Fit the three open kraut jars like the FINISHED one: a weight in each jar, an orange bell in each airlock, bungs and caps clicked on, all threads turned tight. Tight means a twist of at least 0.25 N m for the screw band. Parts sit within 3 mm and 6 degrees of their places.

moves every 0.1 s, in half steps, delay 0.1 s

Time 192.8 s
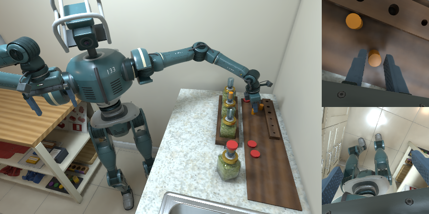C538 R397594380501600500404500471110e323555390 L612683459522597497485500401029e540604498

hold
hold
hold
hold
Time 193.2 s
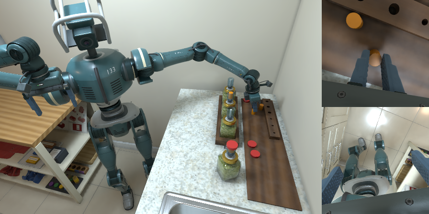C538 R397594380501600500404500471110e323555390 L612683459522597497485500401020e540604499

hold
L500468500
L497434502
L490408510500498500500e485492538
L480398517500496500500e482498544
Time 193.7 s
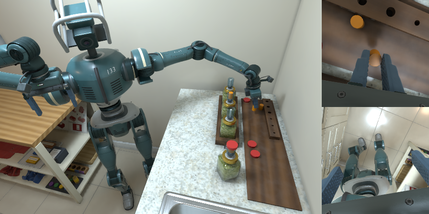C538 R397594380501600500404500471110e323555390 L611674459522597497485500401020e539603501

L470398526500492500500e476496549
L459404536501490502500
L450412544501488502500
L444416546500486500500
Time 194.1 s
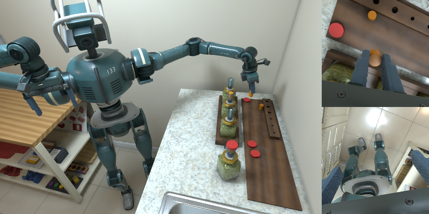C538 R397594380500600500404500471110e323555390 L604652465523597499491501400020e534601512

L443418547500486500500
L444420549501486502500
L444424549500486503500e469496536
L446434545500486503500
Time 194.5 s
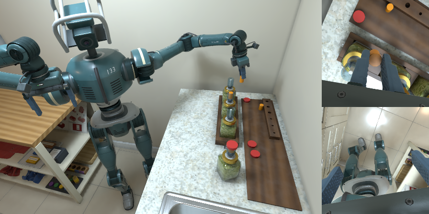C538 R397594380500600500404500471110e323555390 L592634476523597501501501400020e526599523

L455460537501490502500
L465488527501492502500e471488528
L479518515e473484524
L489536508e478490518
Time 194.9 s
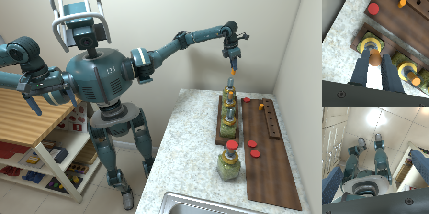C538 R397594380501600499404500471110e323554390 L583627483523597503509501400020e519598529

L495530503
L500510500500498500500
hold
hold
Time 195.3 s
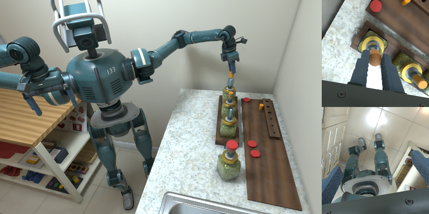C538 R397594380501600500404500471110e323555390 L582632483522597503509501400020e516596531

L500512500
L500526500
L503534500
L500534500
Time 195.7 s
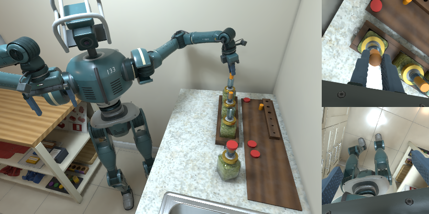C538 R397594380501600500404500471110e323555390 L582635483522597504510501400020e516597532

L500530500
L500526500
L500516500
hold
